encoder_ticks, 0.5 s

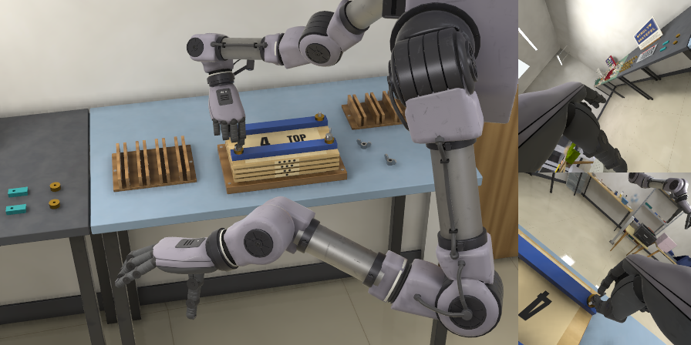R joints 36 18 43 43 -104 -128, 471 -367 127, 0 0 -100, -43 90 0, 2, tips 16 34 123, 21 58 125, 5 44 74, -11 40 65, -27 37 59. L joints -20 18 130 0 -50 0, 432 342 310, 41 23 -89, -91 21 -36, 96, tips 15 12 123, 26 -105 124, 5 -106 125, -16 -106 122, -40 -102 103. Torso joints 658. Base. Camera 62 1276 1264, 17 -79 -59, -98 -19 -3
2458,2249,2532,2541,869,597,2,16,34,123,21,58,125,5,44,74,-11,40,65,-27,37,59,1819,2253,3528,2048,1482,2047,96,15,12,123,26,-105,124,5,-106,125,-16,-106,122,-40,-102,103,658,0,0,2048

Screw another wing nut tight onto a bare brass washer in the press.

2281,2318,2781,2724,1056,1012,7,15,31,124,22,61,125,5,44,74,-11,40,66,-27,38,60,1820,2253,3527,2048,1482,2048,96,15,12,123,26,-105,124,5,-106,125,-16,-106,122,-40,-102,103,658,0,0,2048
